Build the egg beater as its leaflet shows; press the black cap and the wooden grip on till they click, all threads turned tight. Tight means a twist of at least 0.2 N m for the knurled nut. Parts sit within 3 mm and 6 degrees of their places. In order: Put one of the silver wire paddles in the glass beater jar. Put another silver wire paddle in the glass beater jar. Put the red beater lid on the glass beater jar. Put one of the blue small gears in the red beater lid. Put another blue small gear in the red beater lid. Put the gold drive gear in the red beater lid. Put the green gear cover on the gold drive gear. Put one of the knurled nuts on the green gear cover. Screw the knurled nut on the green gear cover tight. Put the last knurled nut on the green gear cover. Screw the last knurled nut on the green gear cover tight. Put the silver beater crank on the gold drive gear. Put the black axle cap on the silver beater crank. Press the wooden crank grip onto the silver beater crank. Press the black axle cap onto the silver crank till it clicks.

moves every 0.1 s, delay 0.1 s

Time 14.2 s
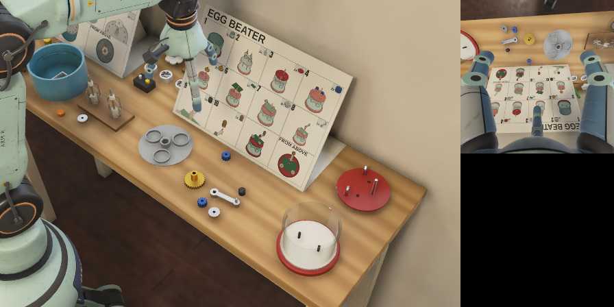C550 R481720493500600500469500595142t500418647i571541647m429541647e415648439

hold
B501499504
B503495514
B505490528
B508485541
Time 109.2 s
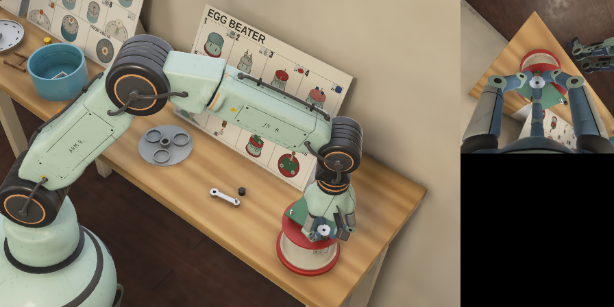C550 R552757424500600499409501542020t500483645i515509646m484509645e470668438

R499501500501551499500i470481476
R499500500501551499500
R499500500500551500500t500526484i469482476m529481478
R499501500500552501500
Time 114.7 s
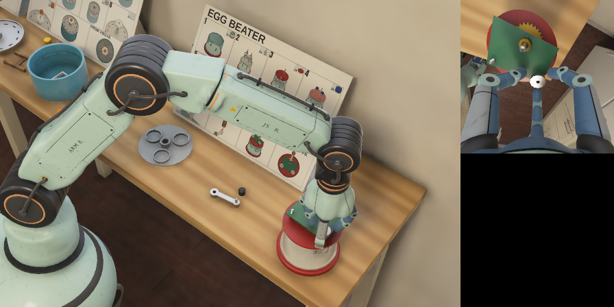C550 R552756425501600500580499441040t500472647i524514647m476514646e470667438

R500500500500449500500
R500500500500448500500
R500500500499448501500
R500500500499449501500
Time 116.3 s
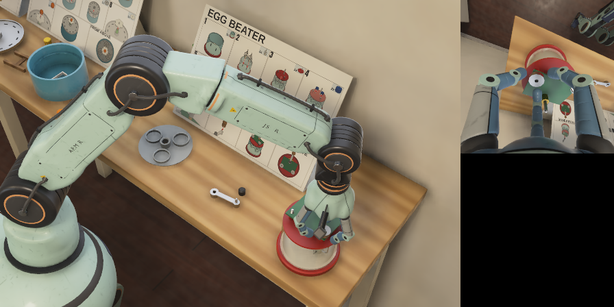C550 R552756425500600500426500567040t500472647i524514647m476514646e470667438

R500500500500471500500
R500500500500490500500
hold
hold
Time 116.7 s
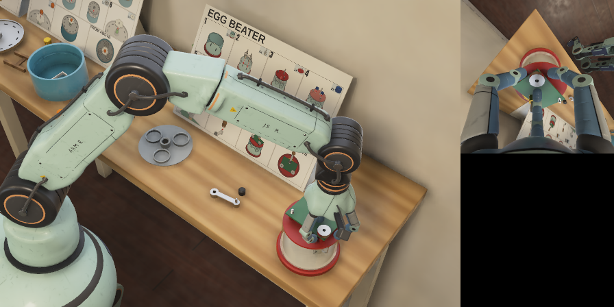C550 R552756425501600500407501536040t500472647i524514647m476514646e470667438

Rt500512500i490494500m510494500
hold
Rt500508500i493496500m507496500
Rt500507496i489494494m509495495
Rt500515492i481488488m517490489
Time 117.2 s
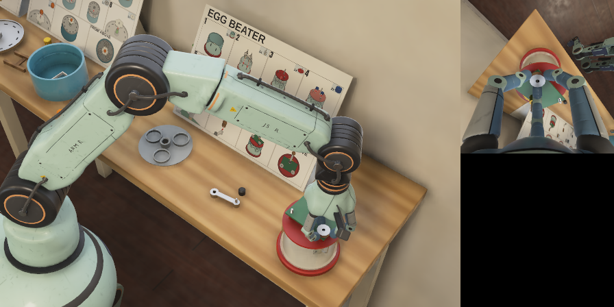C550 R552756425501600500407501536024t500480647i518511648m483510647e470667438

Rt500513493i483489489m515491491
R500500500500512500500t500515492i482488488m518491489
R500500500500532500500t500518491i479486486m521489487
R500500500500546500500t500518490i477487485m521488486
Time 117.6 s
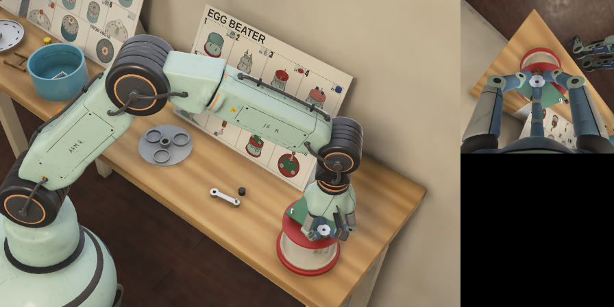C550 R552757425500600500410501543021t500481646i516509646m485509645e470668438

R500501500501551500500t500520489i473486482m523485484
R500501500501552500500t500523486i470484478m526483481
R500501500500551500500t500526484i467482474m529481477
R500501500500551500500t500528482i465481471m531480474
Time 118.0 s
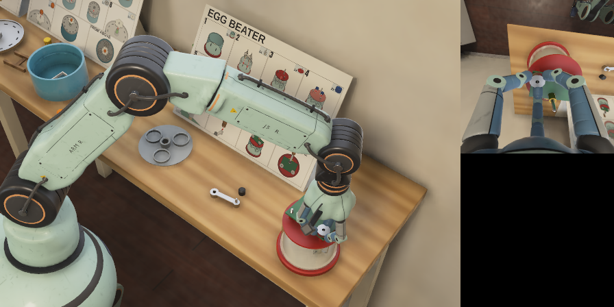C550 R552757425500600500463500593020t500482645i516509646m485509645e470668438

R500500500500551500500i465480470m531480473
R500500500500552500500m532480473
R500500500500551500500i465480470
R500500500500551499500
